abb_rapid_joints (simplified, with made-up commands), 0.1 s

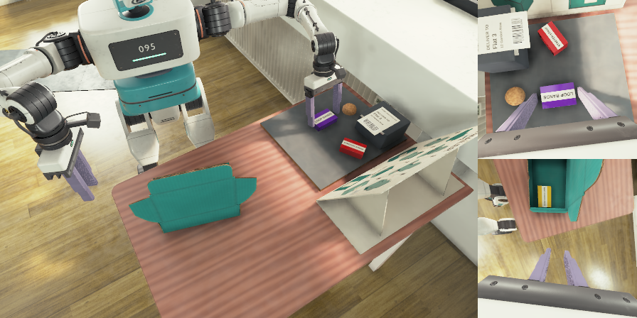R joints 108 39 -84 84 98 -105 -31, 520 -224 951, 9 0 -100, 97 -22 9, 34. L joints 115 104 -111 115 80 -82 26, 363 518 779, 25 6 -97, 24 -97 0, 104. Torso joints 205. Base. Camera 1029 -5 1608, -57 18 -80, 33 94 -3
T_ROB_R: MoveAbsJ [107.8,38.8,-83.7,83.6,98.3,-105.1,-30.9], v10, fine, tool0;
T_ROB_R: g_MoveTo 33.7;
T_ROB_L: MoveAbsJ [115.4,103.7,-111.0,115.2,79.9,-82.5,26.2], v10, fine, tool0;
T_ROB_L: g_MoveTo 103.6;
Set_torso [204.8];
Set_base [0.0,0.0,0.0];

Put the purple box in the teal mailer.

T_ROB_L: MoveAbsJ [115.0,104.0,-111.3,115.3,79.5,-81.6,26.2], v50, fine, tool0;
Set_base [-0.2,0.0,0.0];
